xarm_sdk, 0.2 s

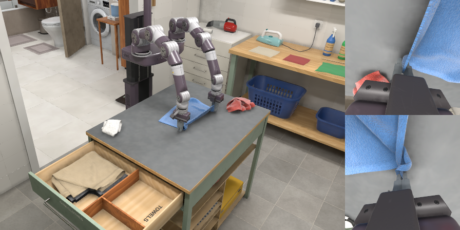R 485 -311 866, -4 1 -100, 98 18 -4, 3. L 521 35 867, 1 8 -100, -100 1 -1, 7. Base. Camera 1362 -1584 1911, -51 69 -52, 79 61 4
right.set_servo_cartesian([485.4, -311.5, 865.6, -177.9, -1.2, 100.4])
right.set_gripper_position(31)
left.set_servo_cartesian([520.9, 34.6, 867.3, -179.7, 4.7, -90.3])
left.set_gripper_position(64)
base.move(0.0, 0.0, 0.0)

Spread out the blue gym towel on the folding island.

right.set_servo_cartesian([485.5, -312.5, 864.6, -177.9, -0.9, 100.0])
right.set_gripper_position(0)
left.set_servo_cartesian([521.6, 35.8, 867.1, -179.8, 4.2, -90.3])
left.set_gripper_position(0)
